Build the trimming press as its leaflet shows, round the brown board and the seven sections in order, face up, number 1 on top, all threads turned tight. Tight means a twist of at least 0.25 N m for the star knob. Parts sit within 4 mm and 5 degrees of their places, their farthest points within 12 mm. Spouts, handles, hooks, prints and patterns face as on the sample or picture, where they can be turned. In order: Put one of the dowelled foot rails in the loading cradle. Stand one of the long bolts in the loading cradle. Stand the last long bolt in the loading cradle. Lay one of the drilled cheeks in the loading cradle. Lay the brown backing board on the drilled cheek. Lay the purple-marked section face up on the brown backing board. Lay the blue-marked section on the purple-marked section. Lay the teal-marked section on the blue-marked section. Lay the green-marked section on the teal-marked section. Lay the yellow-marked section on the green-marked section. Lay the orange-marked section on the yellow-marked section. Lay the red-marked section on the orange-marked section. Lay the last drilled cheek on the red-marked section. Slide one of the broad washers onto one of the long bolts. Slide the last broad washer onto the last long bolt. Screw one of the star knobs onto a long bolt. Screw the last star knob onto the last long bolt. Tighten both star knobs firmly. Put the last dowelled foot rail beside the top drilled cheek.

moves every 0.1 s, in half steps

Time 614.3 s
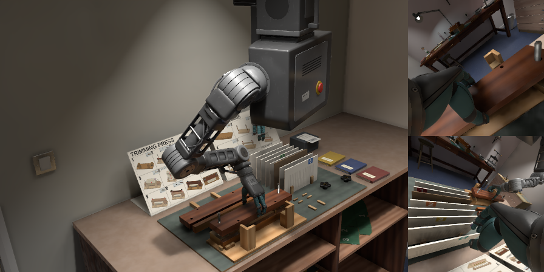C523 R555714742501600499497499400022t515528624i524566625m507566625r490540566e621616744 L533740623501600500444500583070t518497624i520411625m503412625r490460566e469662582

L500528500
L500520500
L500514500
L500512500
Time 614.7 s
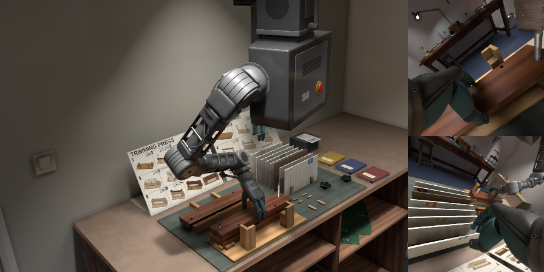C523 R555714742501600499497499400022t515528624i524566625m507566625r490540566e621616744 L533745623501600500444500583070t518497624i520411625m503412625r490460566e471663582

L500512500
L500514500
L500514500
hold
L498508500
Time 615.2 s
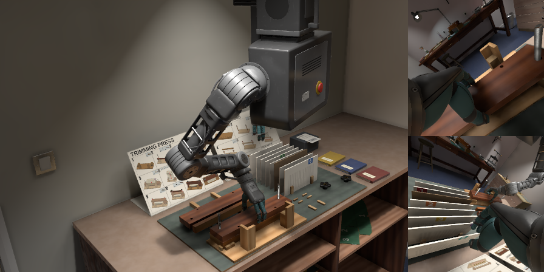C523 R555714742501600499497499400022t515528624i524566625m507566625r490540566e621616744 L534747623501600501444500583070t518497624i520411625m503412625r490460566e472663583

hold
hold
L500510500t499489500i500508500m500508499
Lt501500500i500501500m500501500
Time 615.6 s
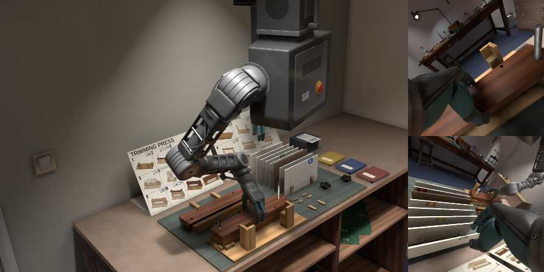C523 R555714742501600499497499400022t515528624i524566625m507566625r490540566e621616744 L534747623501600501444500583071t518498624i520411625m503412625r490460566e472664583

Lt500502500i500498500m500498500
Lt500504500i500496500m500496500
Lt499508500i500491500m501491500
R500500500 Lt498506500i502492500m502492500
